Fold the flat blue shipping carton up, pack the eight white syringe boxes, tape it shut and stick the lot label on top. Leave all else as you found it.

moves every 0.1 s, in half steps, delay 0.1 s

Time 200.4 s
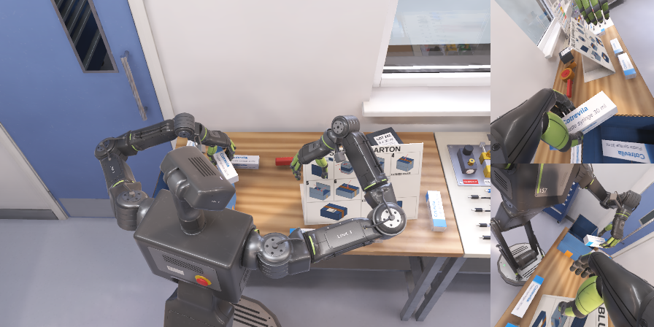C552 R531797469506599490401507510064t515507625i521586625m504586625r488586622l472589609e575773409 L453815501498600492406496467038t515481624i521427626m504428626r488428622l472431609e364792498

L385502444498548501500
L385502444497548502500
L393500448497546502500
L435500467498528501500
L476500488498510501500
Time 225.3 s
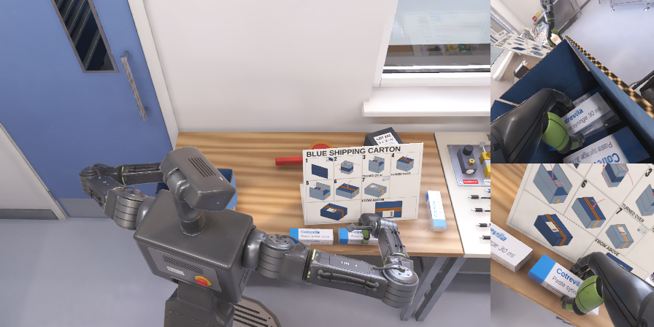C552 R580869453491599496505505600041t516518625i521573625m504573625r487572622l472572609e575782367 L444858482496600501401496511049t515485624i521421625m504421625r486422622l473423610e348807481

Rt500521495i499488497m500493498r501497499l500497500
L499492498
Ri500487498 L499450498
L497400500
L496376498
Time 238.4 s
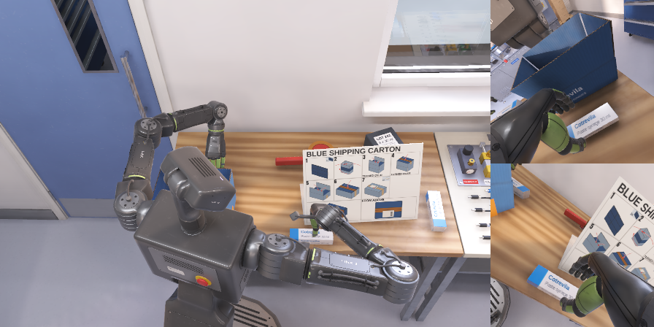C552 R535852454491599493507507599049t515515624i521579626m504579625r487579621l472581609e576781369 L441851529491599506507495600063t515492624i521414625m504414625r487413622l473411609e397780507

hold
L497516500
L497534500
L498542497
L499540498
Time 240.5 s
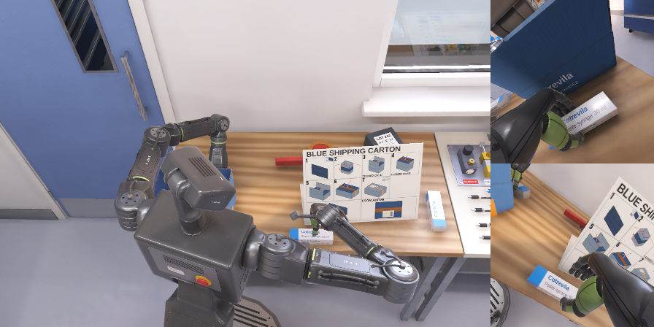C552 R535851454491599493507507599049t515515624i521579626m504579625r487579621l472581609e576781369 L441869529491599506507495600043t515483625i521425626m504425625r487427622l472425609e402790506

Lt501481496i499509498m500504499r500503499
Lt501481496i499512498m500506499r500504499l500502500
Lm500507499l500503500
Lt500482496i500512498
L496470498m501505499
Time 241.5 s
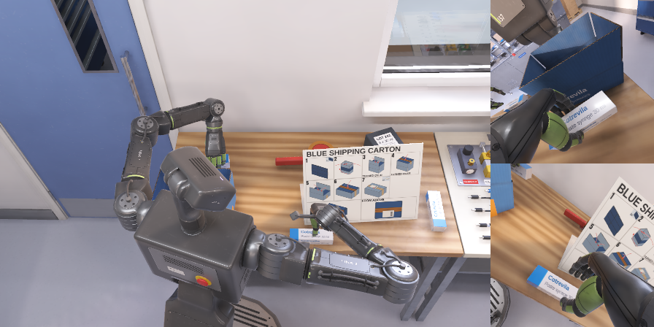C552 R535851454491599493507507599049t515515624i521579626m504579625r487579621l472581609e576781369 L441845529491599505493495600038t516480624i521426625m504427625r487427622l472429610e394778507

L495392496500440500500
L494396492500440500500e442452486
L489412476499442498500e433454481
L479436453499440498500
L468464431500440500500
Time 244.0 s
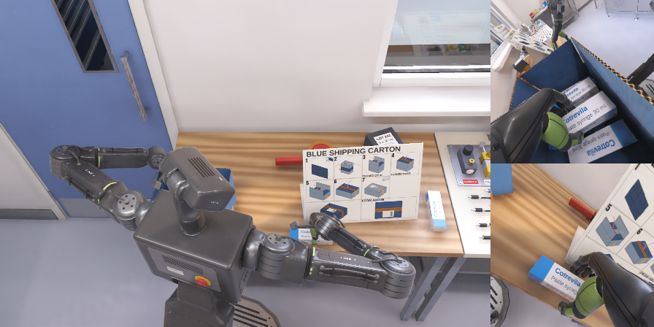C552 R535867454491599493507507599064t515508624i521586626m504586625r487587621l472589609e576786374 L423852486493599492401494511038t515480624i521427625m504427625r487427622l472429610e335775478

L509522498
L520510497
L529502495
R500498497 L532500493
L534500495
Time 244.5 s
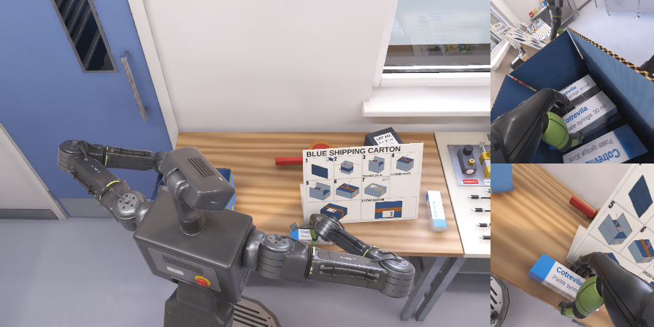C552 R535869454491599493507507599064t515508624i521586626m504586625r487587621l472589609e576787375 L428857486493599492401494511038t515480624i521427625m504427625r487427622l472429610e340776483

L532500493500500497500
L526502495
L519504495
L510504497
hold
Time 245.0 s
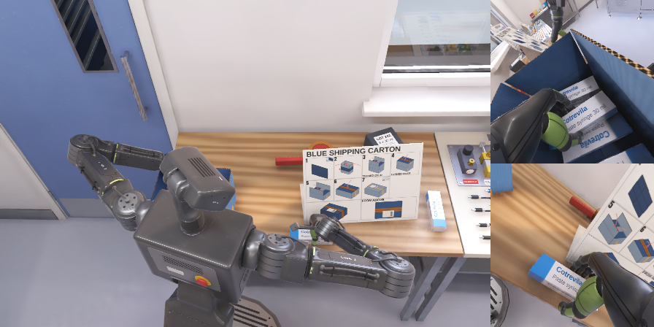C552 R535869454491599493507507599064t515508624i521586626m504586625r487587621l472589609e576787374 L435858485494599492401495511038t515480624i521427625m504427625r487427622l472429610e347777489

hold
hold
hold
Lt498481495i500510498m499505498r501503500l501501500
R499500498
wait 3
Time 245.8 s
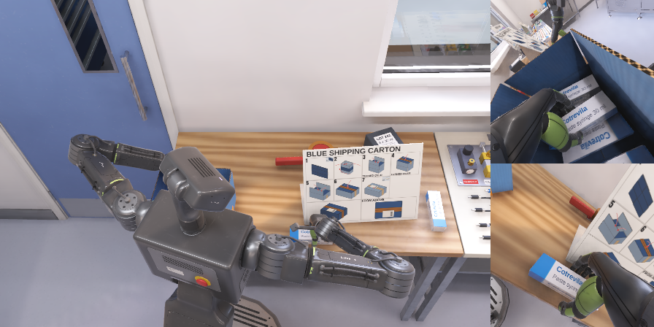C552 R535869454491599493507507599064t515508624i521586626m504586625r487587621l472589609e576787375 L435858485494600492401495511038t515480624i521427625m503427625r488428622l473429610e347777490

Rt500513500i500489500m500488500r500488500l500489500 Lt499490498i500505499m500502499r500502500
Lt500500501i500501500m500501500r500501500l499500500
Rt500512500i500489500m500488500r500488500l500490499 Lt500502500i500498500m500498500r500498500l500498500
Rt500501500i500499500m500499500l500495499 Lt500503500i500496500m500496500r500495500l500495500
Rt501507499i500497499m500499499l500496500 Lt500502499i500496500m500495500
Rt501515497i500493499m500498499
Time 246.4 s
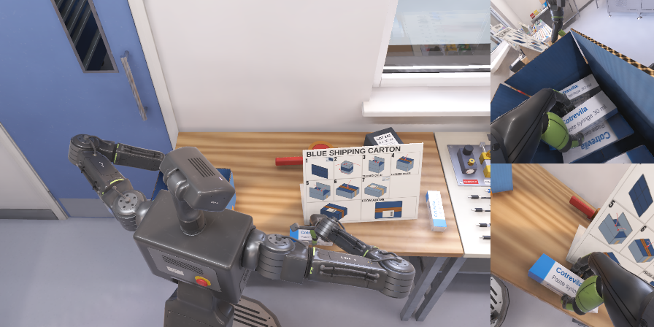C552 R535869454491599493507507599042t515518624i521575626m504575625r487574622l473576609e576787375 L435858485494600492401495511044t515484624i521425625m503425625r488425622l473427610e347777490

Rt501519496i500491498m500496499r501497499 Lt500501500
Ri500491498m500496499r501496499 Lm500498500
Rt501518496i500488498m500493499l500498500
hold
Rt500518496l500498500 L499470498
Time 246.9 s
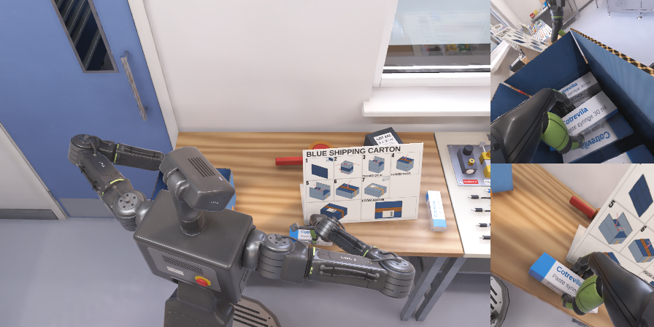C552 R535869454491599493507507599039t516521624i521575625m504575625r488573621l473573609e576787374 L435858485494600492401495511049t515486624i521422625m503422624r488423622l473424610e347777490

Re500502500 L497422500e485466487
L497390500m500501500r500497500l500496500
L498382497i500499500r500498500l500495500
L489388496500500503500m501500501
R500498500 L474400499
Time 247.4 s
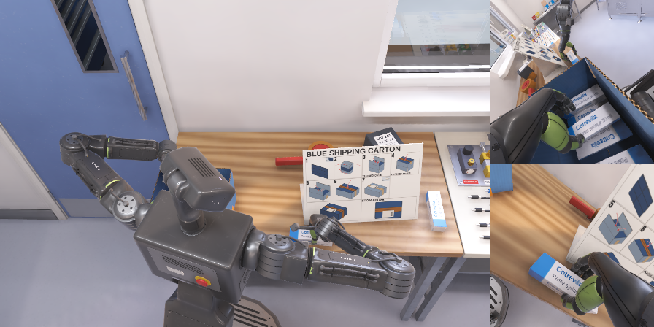C552 R535869454491599493507507599039t516520624i521574625m504574625r488573621l473572609e576787374 L435838485495600492401496511048t515486624i521422625m503422624r487421622l473421610e342770485

R498472501 L451420502
R497426500 L424444505l500499500
R485398504500494500500 L399462506
R466396511500484500500 L385472507
R446404521500474500500 L382478510500500503500
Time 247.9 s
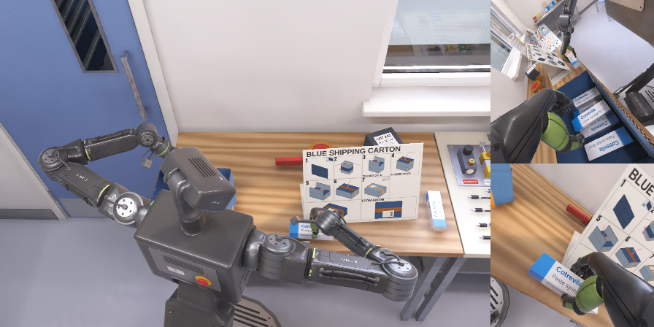C552 R535856455491599493506507600039t516520624i521574625m504574625r488573621l473572609e576783371 L420818486494600493401495511049t515486624i521422625m504421625r487421622l473419610e329772469

R430412530500466500500 L383480511498500504500
R421416535500462500500 L383478511e477544424
R418418535500462500500 L383478511
R420420533498464501500 L384480510500500503500
R419424532500462503500e492476604 L382480507
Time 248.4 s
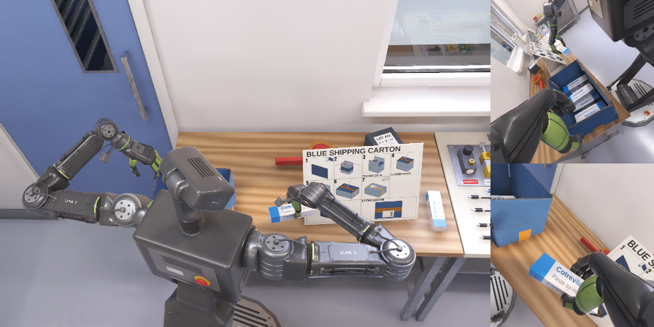C552 R516832462494599491475507597039t516520624i521574625m504574625r488573621l473572609e578781387 L388812489494600493401495511049t515486624i521422625m504421625r487421622l472419610e320784446

R413430531501462502500e484474611 L380478508
R409444529500462500500e473480613 L380478508498500504500e496498475
R401462528500462500500e462486615 L409482506e494474479
R395480527501462502500e452490615 L457492503
R391496525500462503500
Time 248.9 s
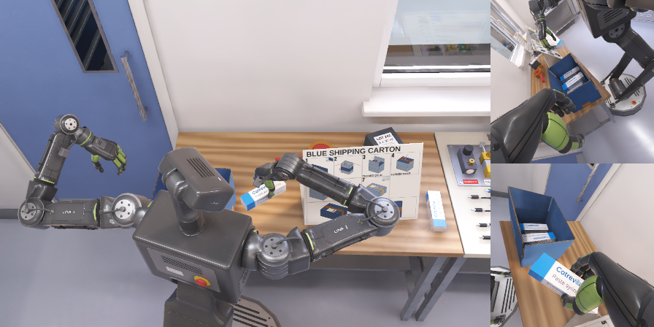C552 R491815470498599489442507581039t516520624i521574625m504574625r488573621l473572609e572776418 L358807491493599492401494511049t515486624i521422625m504421625r487421622l472419610e319786437

R390496524501464502500t499519496
R387498523501464502500
R387498523501462502500
R387498523501462502500
R387498523501464502500e402498572
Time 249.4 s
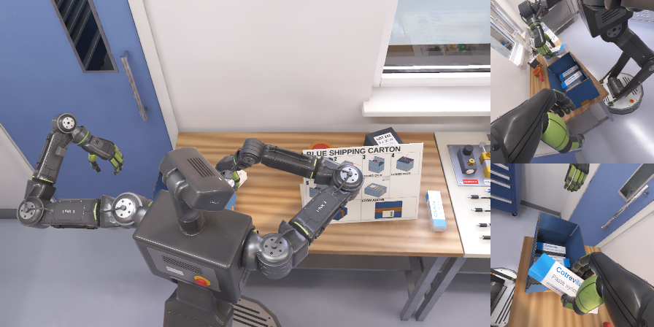C552 R460815478501599488417508555039t515520624i521574625m504574625r488573621l473572609e552776447 L357807491492599492401493511049t515486624i521422625m504421625r487421622l472419610e319786437

R389498522501462502500
R387498523501462502500
R387498523501464502500e382490547
R386498522501462502500e377462533
R415498517501470502500e400466521
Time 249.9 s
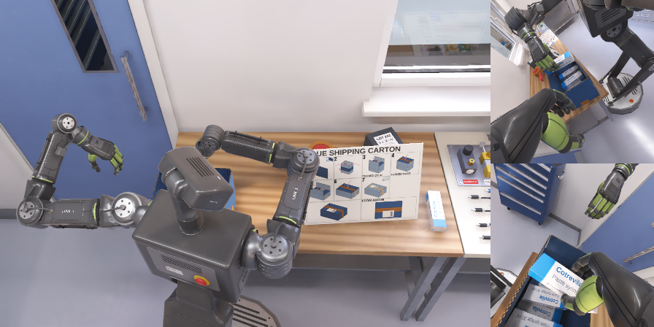C552 R428815485505599489403508523039t515520624i521574625m504574625r488573621l473572609e521776463 L357807491492599492401493511049t515486624i521422625m504421625r487421622l472419610e319785437

R462498506
hold
hold
hold
hold
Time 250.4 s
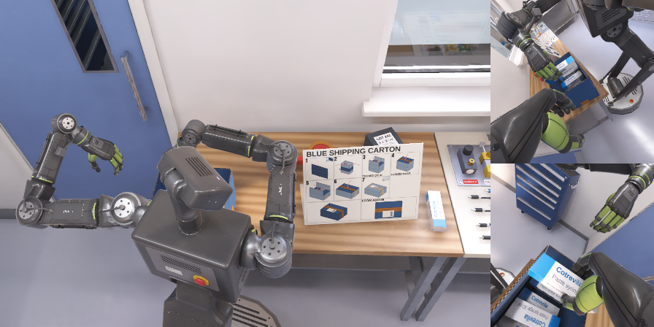C552 R417815487506599490401507510039t515520624i521574625m504574625r488573621l473572609e509771466 L357807491492599492401493511049t515486624i521422625m504421625r487421622l472419610e319785437

R499530498
R500564500
R503582498
R503582498
R504584495
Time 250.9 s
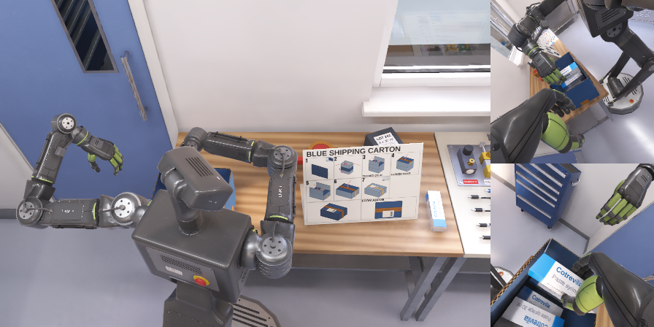C552 R417827488506599490401507510039t515520624i521574625m504574625r488573621l473572609e509778466 L357807491492599492401493511049t515486624i521422625m504421625r487421622l472419610e319785437

R501584494e492560493
R501584494e489578488
R501578494e491576484
R502560496e490552487
R502538496
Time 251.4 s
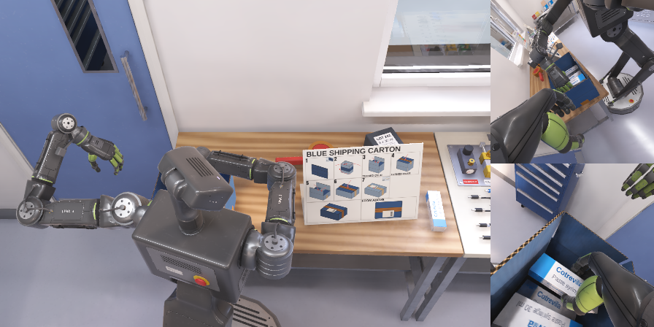C552 R417850487506599490401507510039t515520624i521574625m504574625r488573621l473572609e508796463 L357807491492599492401493511049t515486624i521422625m504421625r487421622l472419610e319785437

R509520496
R516512495e510520493
R524504495e519524488
R531500494e520518490
R531498494
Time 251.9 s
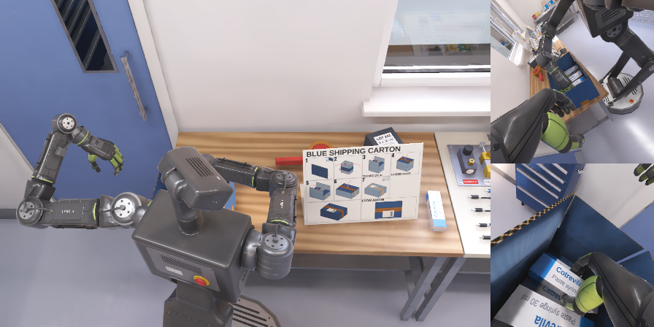C552 R419857487506599490401507510039t515520624i521574625m504574625r488573621l473572609e511803461 L357808491492599492401493511049t515486624i521422625m504421625r487421622l472419610e319785437

R531500494
R524504495
R516506495t499519496m501494498r499498500l501499500
R509504496
hold
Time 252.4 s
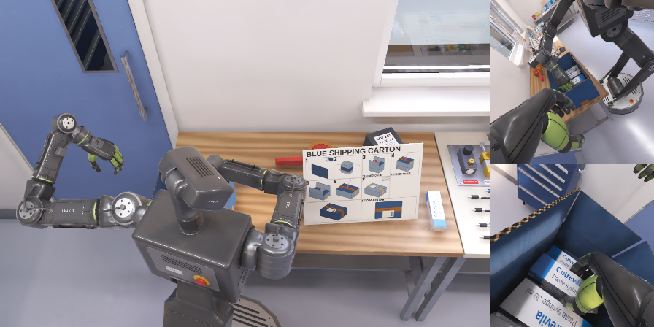C552 R427858486506599490401507510039t515520624i521574625m504574625r487573621l473572609e517804459 L357807491492599492401493511049t515486624i521422625m504421625r487421622l472419610e319785437

R502498499
hold
Rt500515497i500493499m500496499
Rt500505500i500498500m500499500r500499500l500499500
Rt500499500i500501500m500501500r500501500l500501500
Rt500497500i500503500m500503500r500504500l500504500
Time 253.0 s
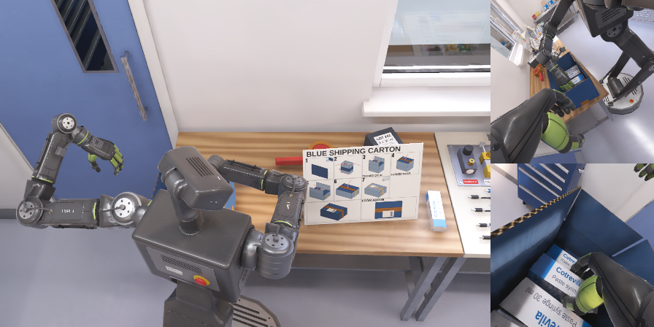C552 R427858486506599490401507510039t515520624i521574625m504574625r487573622l473571609e517805459 L357807491492599492401493511049t515486624i521422625m504421625r487421622l472419610e319785437

Rt500496500i500504500m500504500r500505500l500505500
hold
hold
hold
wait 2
R500490497t499498499
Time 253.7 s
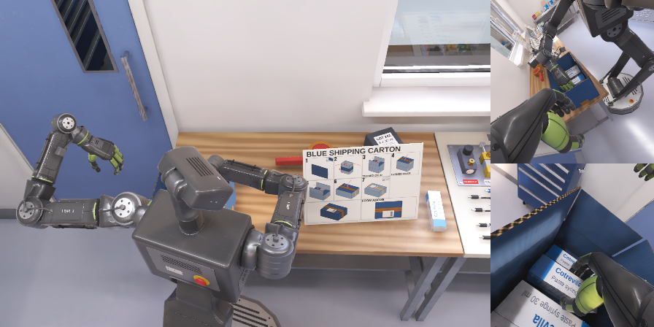C552 R427858486506599490401507510048t515516625i521579626m504578625r487578622l473576609e517805459 L357807491492599492401493511049t515486624i521422625m504421625r487421622l472419610e319785437

R500446497
R502400499r500501500l500502500
R502380499t501500500l500505500e509424521
R505382496t501501501r501501500e509406521
R518392491e517430509
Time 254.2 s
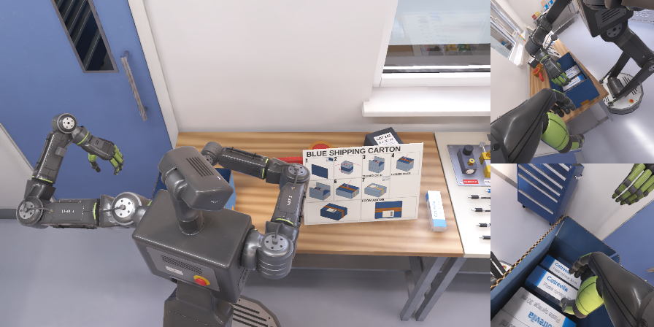C552 R427837486506599491401507510050t515514624i521579626m504578625r487579622l473580609e519795462 L357807491492599492401493511049t515486624i521422625m504421625r487421622l472419610e319785437

R538406487500502500500l499501500e530460497
R566434478500504500500e558476484
R588454471500504500500
R605468463498506501500
R611474461500506500500
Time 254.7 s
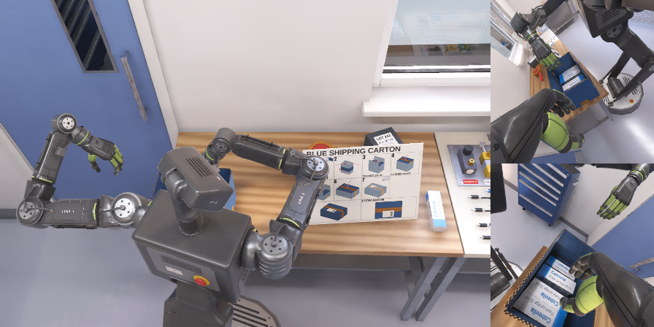C552 R443818481505599491401506513049t515515625i521579626m504578625r488579622l472581609e532783459 L357807491492599492401493511049t515486624i521422625m504421625r487421622l473419610e319786437

R613478460499506498500
R613480460497504500500
R613482460497504500500e587496419
R614486461500506500500e578496411
R614494461500506500500e570500404
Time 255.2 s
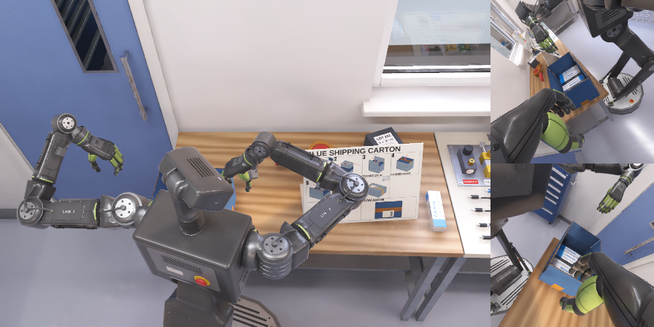C552 R474813470504599491402506518049t515515625i521579626m504578625r488579622l472581609e558782440 L357807491492599492401493511049t515486624i521422625m504421625r487421622l472419610e319786437

R614502458497504500500
R614510458497504500500
R614514461500506500500
R614516461500506500500
R615516460497506500500
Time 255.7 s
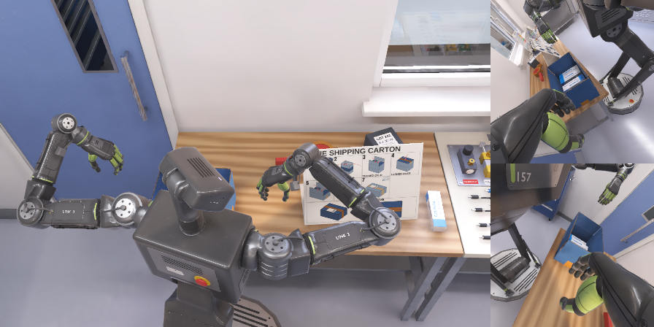C552 R505815460504600491403506524049t515515625i521579626m504578625r488579622l472581609e574784410 L357807491492599492401493511049t515486624i521422625m504421625r487421622l472419610e319785437

R614516461497506500500
R614516461500504500500e508482398
R614516461500504500500
R614514461499506498500
R614514461499506498500
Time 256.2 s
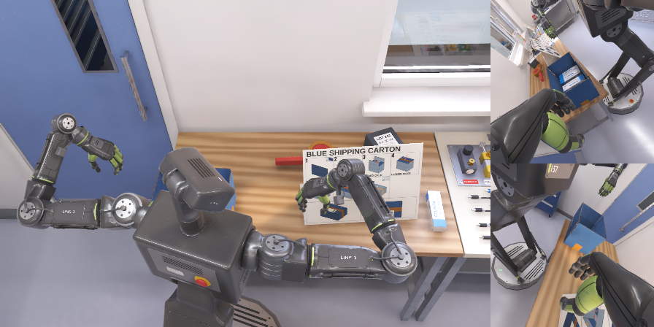C552 R536819450502600490404505529049t515515625i521579626m504578625r488579622l472581609e578781382 L357807491492599492401493511049t515486624i521422625m504421625r487421622l472419610e319786437

R614514461500506500500
R614516461500506500500
R614516461499504498500
R612516462499504498500
R613516464499506498500
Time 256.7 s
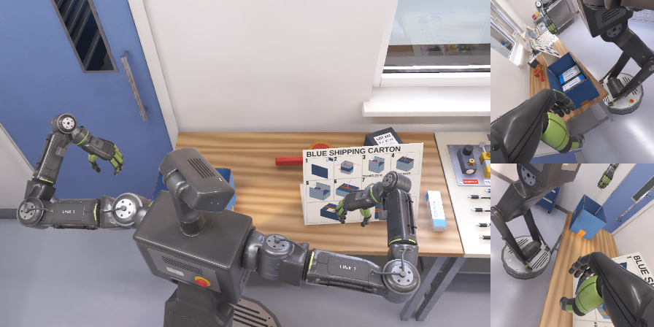C552 R567824439502600490406505534049t515515625i521579626m504578625r488579622l472581609e576778368 L357807491492599492401493511049t515486624i521422625m504421625r487421622l472419610e319786437

R612516462499506498500
R612514462499506498500
R611514464499504498500
R603514467499504498500e509508536
R565510480e506500528
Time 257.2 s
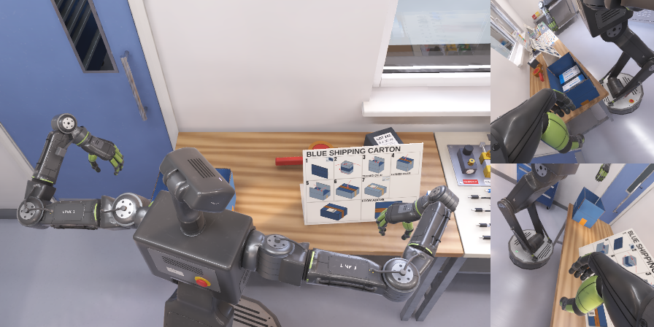C552 R598828429501600490408504539049t515515625i521579626m504578625r488579622l472581609e576779369 L357807491492599492401493511049t515486624i521422625m504421625r487421622l472419610e319786437

Re501498512
hold
hold
hold
R500498500
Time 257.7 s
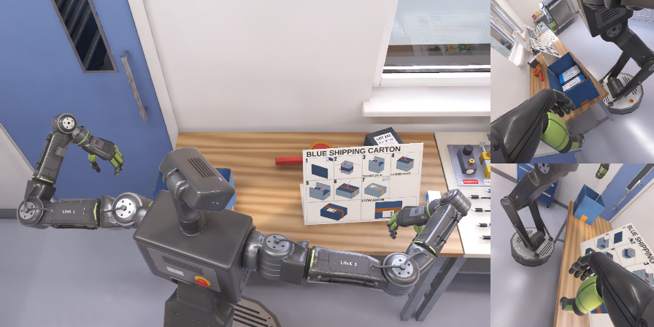C552 R603829427501599490408505539049t515515625i521579626m504578625r488579622l472581609e577779373 L357807491492599492401493511049t515486624i521422625m504421625r487421622l472419610e319785437

B501497502
B503489508
B507478516
B511468523
B514458530
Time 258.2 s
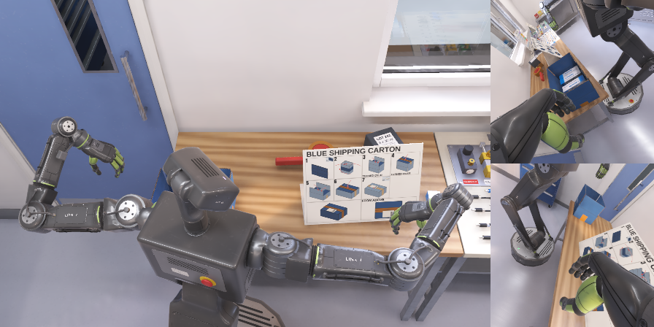C552 R608828432503599490407506536049t515515625i521579626m504578625r488579622l472581609e582779375 L359808487493599492401493508049t515486624i521422625m504421625r487421622l472419610e323785433

B516451535
B518446539
B520443541
B520443542
B519446540
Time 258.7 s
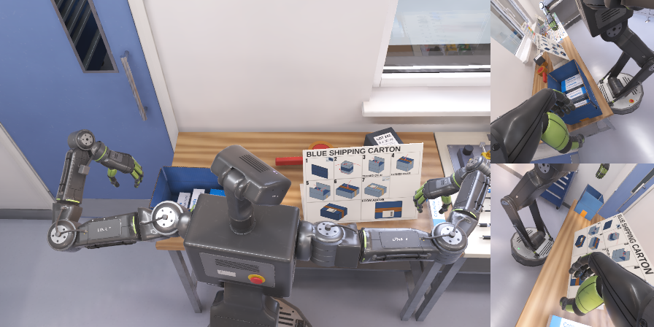C552 R633829454503599490403505523049t515515625i521579626m504578625r488579622l472581609e613779394 L379807474493599491400493493049t515486624i521422625m504421625r487421622l472419610e348785416

B517450537
B515456532
B511465525
B508474518
B504486510
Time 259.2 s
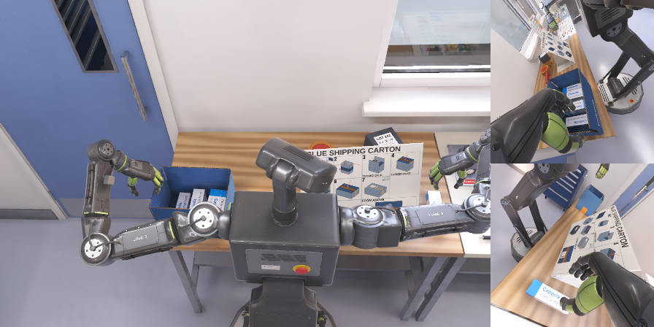C552 R650829475504599490401505511049t515515625i521579626m504578625r488579622l472581609e639779415 L395807466494599490402492482049t515486624i521422625m504421625r487421622l472419610e373785402

hold
hold
hold
hold
hold
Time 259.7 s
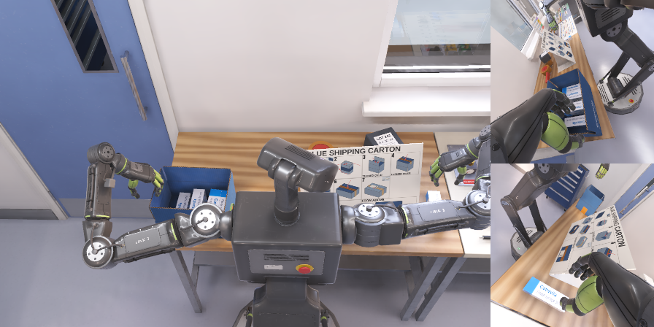C552 R650828478505599491401506510049t515515625i521579626m504578625r488579622l472581609e642779418 L396808464495599490402493480049t515486624i521422625m504421625r487421622l472419610e377785401

hold
hold
hold
hold
R502526499t500492500i500508500m500508500r500508500l500507500
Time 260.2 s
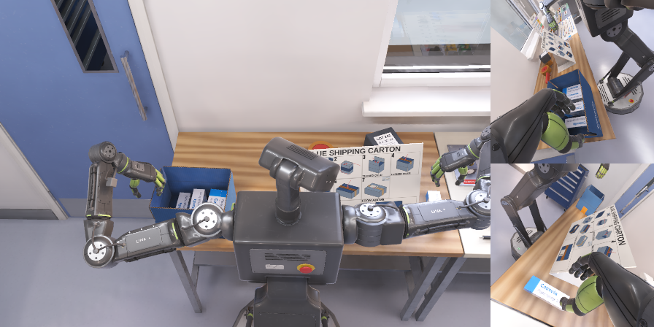C552 R651829478504599490401505510049t515515625i521579626m504578625r488579622l472581609e642779418 L397807464495599490402493480049t515486624i521422625m504421625r487421622l472419610e377785401

R504556499
R506570498
R507568500
R506566498
R506560498
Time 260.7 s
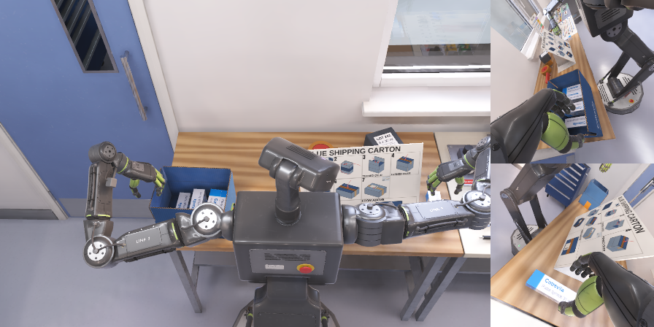C552 R653845478504599490401505510064t515507625i521586626m504586625r488587622l472588609e642782420 L397807464495599490402493480049t515486624i521422625m504421625r487421622l472419610e377785401

R503536498
R500512497
hold
hold
R500514500
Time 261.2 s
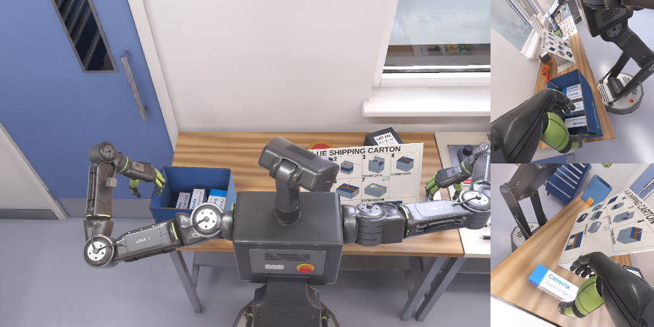C552 R653852478504599490401505510064t515507625i521586626m504586625r488587622l472588609e641785422 L397807464495599490402493480049t515486624i521422625m504421625r487421622l472419610e377785401

R500532500500502500500
R497542500
R499540498
R499540498
R499536498
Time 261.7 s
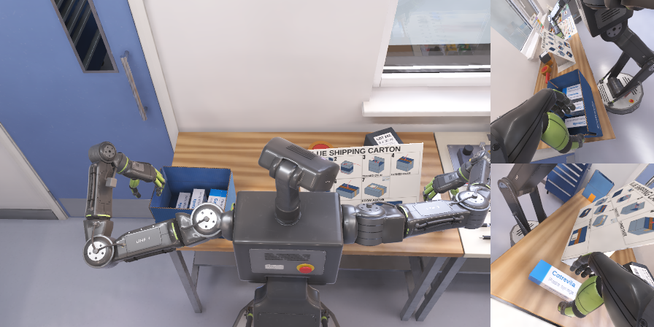C552 R653861478504599490401505511064t515507625i521586626m504586625r488587622l472588609e640788424 L397807464495599490402493480049t515486624i521422625m504421625r487421622l472419610e377785401

R499528498
R500520500
R500516500
R500514500
R499508498
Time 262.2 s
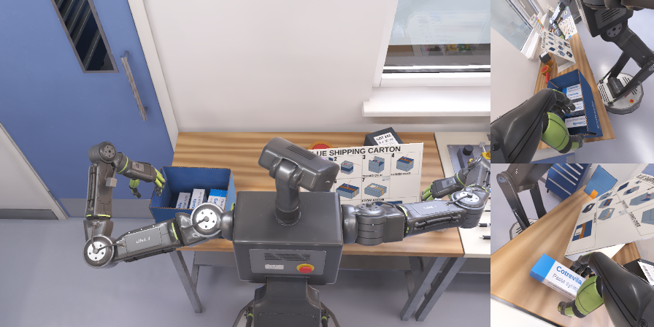C552 R653868478504599490401505511064t515507625i521586626m504586625r488587622l472588609e639792426 L397807464495599490402493480049t515486624i521422625m504421625r487421622l472419610e377785401

hold
hold
hold
Rt500511500i500489500m500488500r500488500l500489500
hold
Rt500511500i500489500m500488500r500488500l500490499
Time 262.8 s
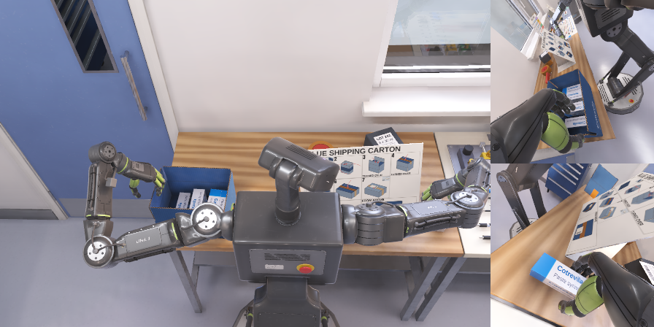C552 R653869478504599490401505511053t515512625i521581626m504580625r488581622l472581610e639792427 L397807464495599490402493480049t515486624i521422625m504421625r487421622l472419610e377785401

Rt500509500i500494500m500504500l500498499
Rt500498500i500495500r500496500l500496500
Rt500505499i500496499m500497499r500496500l500495500
Rt501513497i499493498m500491499r500498499
Rt502521495i499492498m500490498r500497499
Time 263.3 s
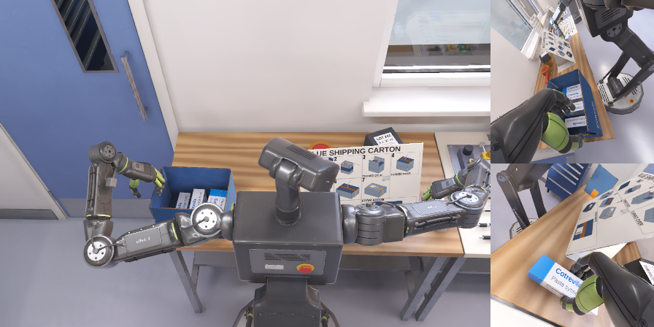C552 R653869478504599490401505511043t515517625i521573625m504576625r488572622l472572609e639792427 L397807464495599490402493480049t515486624i521422625m504421625r487421622l472419610e377785401

Rt501519496i500491498m500495499
Rt501519496i500488498m500493499l500498500
R500484500t500518496i500487498
R500458500
R500438497t500519496i500488498
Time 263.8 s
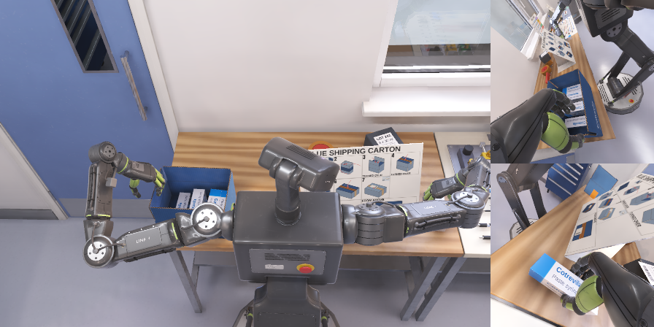C552 R653867478504599490401505511038t516519624i521573625m504572625r487571621l472570609e639792426 L397807464495599490402493480049t515486624i521422625m504421625r487421622l472419610e377785401

R500428493
R501424484
R503422475
R503420468
R501416464
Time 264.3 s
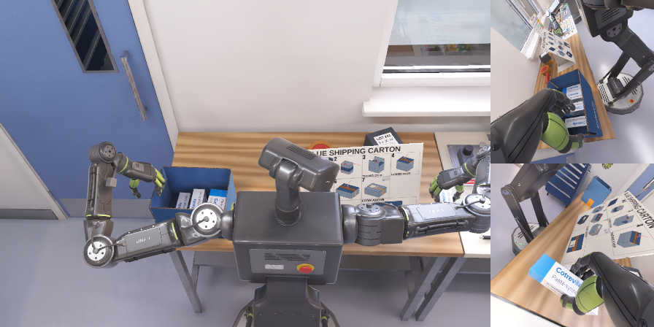C552 R654847474505599491401506510038t516519624i521573626m504572625r487571621l472570609e642783418 L397807464495599490402493480049t515486624i521422625m504421625r487421622l472419610e377785401

R489414468
R473414478
R458416487
R442416494t499520496
R434416495
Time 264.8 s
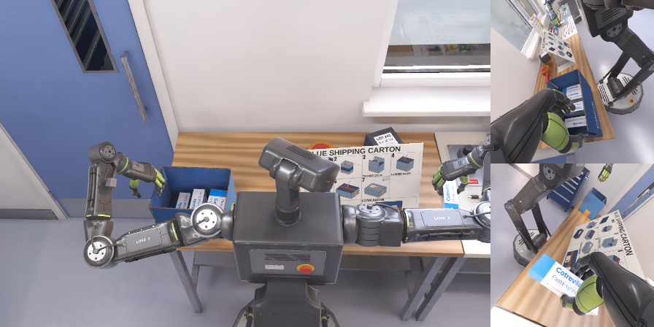C552 R647824467505599491401506510038t516519624i521573626m504572625r487571621l472570609e643775406 L397807464495599490402493480049t515486624i521422625m504421625r487421622l472419610e377785401

R433416498
R448434497
R476468498
hold
R501500502
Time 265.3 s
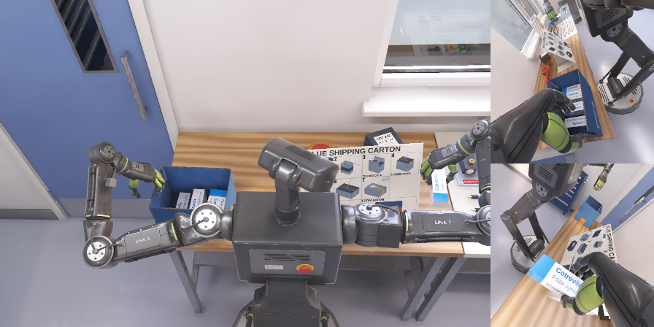C552 R634809466505599491401506510039t515519624i521573626m504572625r487571621l472570609e643772401 L397807464495599490402493480049t515486624i521422625m504421625r487421622l472419610e377785401

hold
hold
hold
B498505500
B494513500
B489522500
